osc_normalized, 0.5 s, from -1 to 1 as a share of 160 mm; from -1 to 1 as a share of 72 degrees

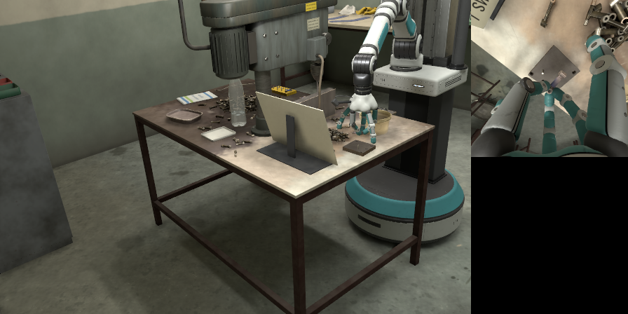R 676 206 81, 0 0 -100, -98 18 0, 7, tips 0 -11 146, 90 -29 145, 7 9 146, -7 9 145, -89 -29 145. Base. Camera 1956 1125 728, -54 -73 -42, -77 63 -9

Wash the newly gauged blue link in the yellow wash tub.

[0.078, 0.058, -0.021, 0.000, 0.000, 0.025, 1.00, 0.000, 0.000, 0.000, 0.000, 0.000, 0.000, 0.000, 0.000, 0.000, 0.000, 0.000, 0.000, 0.000, 0.000, 0.000, 0.000, 0.000, 0.000]
